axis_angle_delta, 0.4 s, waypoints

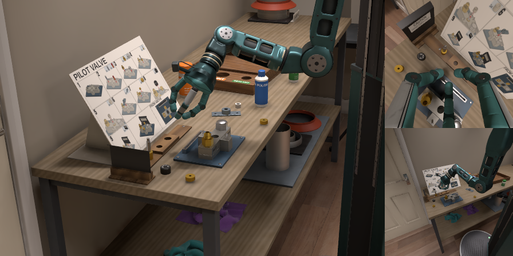R 491 -134 987, 51 -17 -84, -45 -89 -10, 25, tips 0 -21 152, 18 10 152, -18 11 153. Base. Camera 1010 1365 1636, -32 -86 -40, -93 36 -3

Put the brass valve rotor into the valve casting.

position: 6.4 0.2 -0.7; rotation: 0.56 -0.29 -0.78 21.3; gripper: 2.6; thumb: 0.0 0.0 0.0; index: 0.0 0.1 0.0; middle: -0.1 0.0 0.0
base: 0.0 0.0 0.0
